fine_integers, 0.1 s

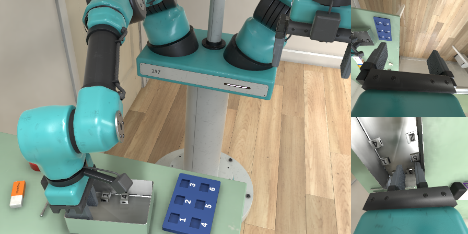R 828 -71 40, -3 13 -99, 98 18 0, 25. L 636 268 312, 0 0 -100, 0 100 0, 94. Camera 1175 201 612, -73 -21 -65, -29 96 2
82811,-7057,3953,-19392,-23350,-1294,2531,63576,26779,31227,8,31412,-7,9400

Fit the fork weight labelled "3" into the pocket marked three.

82808,-7067,2653,-19402,-23355,-1327,2531,63565,26761,31240,10,31411,-6,9400
